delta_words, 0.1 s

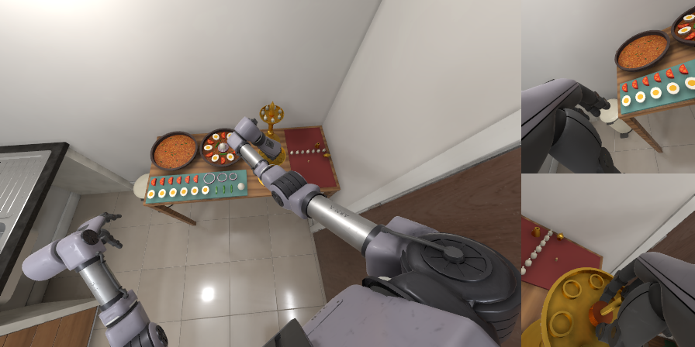R 56 736 447, 2 100 0, 98 -2 -19, 11, tips 12 29 123, 22 65 125, 5 45 63, -12 43 56, -28 40 51. L -538 681 82, 6 100 -4, 47 -6 -88, 96, tips 15 12 123, 26 -105 124, 5 -106 125, -16 -106 122, -40 -102 103. Base. Camera 1824, 0 90 43, 100 0 0

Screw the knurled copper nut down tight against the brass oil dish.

R up 1 away 1 cw 8 close 11t508528489i498472487m500500500r500500501l500500501 L right 0t500500500 B500500500
